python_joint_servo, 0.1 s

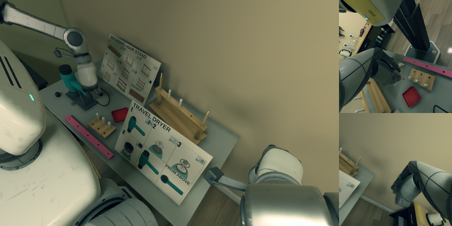R joints 149 126 -104 140 -91 84 -140, 366 -360 481, 23 -10 -97, 97 2 23, 0, tips 23 48 87, 19 51 134, 6 47 80, -11 43 71. L joints 87 105 -102 132 -55 58 84, 331 297 267, 18 5 -98, 48 86 13, 1, tips 17 -41 134, 26 -62 136, 6 -55 134, -11 -46 60. Torso joints 731. Base. Camera 102 -264 861, 52 34 -78, 66 -75 11
right.servo_j([2.605, 2.205, -1.823, 2.444, -1.583, 1.470, -2.443])
right.gripper.move(0.000)
right.move_thumb(0.023, 0.048, 0.087)
right.move_index(0.019, 0.051, 0.134)
right.move_middle(0.006, 0.047, 0.080)
right.move_ring(-0.011, 0.043, 0.071)
left.servo_j([1.512, 1.832, -1.787, 2.308, -0.964, 1.006, 1.462])
left.gripper.move(0.001)
left.move_thumb(0.017, -0.041, 0.134)
left.move_index(0.026, -0.062, 0.136)
left.move_middle(0.006, -0.055, 0.134)
left.move_ring(-0.011, -0.046, 0.060)
torso.move(0.731)
base.move(0.000, 0.000, 0.000)

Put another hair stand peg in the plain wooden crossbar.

right.servo_j([2.604, 2.206, -1.824, 2.444, -1.583, 1.469, -2.443])
right.move_index(0.019, 0.051, 0.135)
right.move_ring(-0.011, 0.043, 0.072)
left.servo_j([1.601, 1.812, -1.733, 2.314, -0.917, 0.964, 1.610])
left.gripper.move(0.000)
left.move_thumb(0.017, -0.051, 0.131)
left.move_index(0.024, -0.054, 0.133)
left.move_middle(0.006, -0.054, 0.134)
